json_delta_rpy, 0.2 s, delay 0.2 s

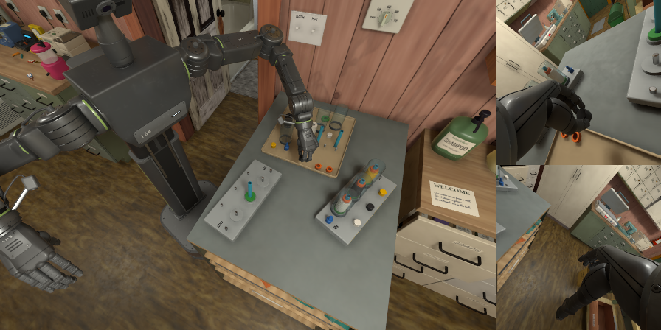R 324 -382 1174, 0 0 -100, 100 0 0, 81, tips 13 -10 103, 18 89 104, 3 90 105, -11 90 102, -24 88 86. L 483 317 959, 1 0 -100, -87 50 0, 17, tips 13 -25 105, 20 -54 105, 5 -54 106, -8 -35 48, -18 -34 44. Base. Camera 697 -198 1651, -41 41 -81, 75 67 -4

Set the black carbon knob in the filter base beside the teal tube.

{"left": {"position": {"x": -18.0, "y": -36.3, "z": 13.4}, "rotation": {"roll": -0.1, "pitch": 0.0, "yaw": -7.8}, "grip": 0.03, "thumb": {"thumb_x": -1.0, "thumb_y": 0.6, "thumb_z": 0.0}, "ring": {"ring_x": 0.1, "ring_y": -0.9, "ring_z": -1.4}, "little": {"little_x": -0.2, "little_y": 0.3, "little_z": -1.0}}}
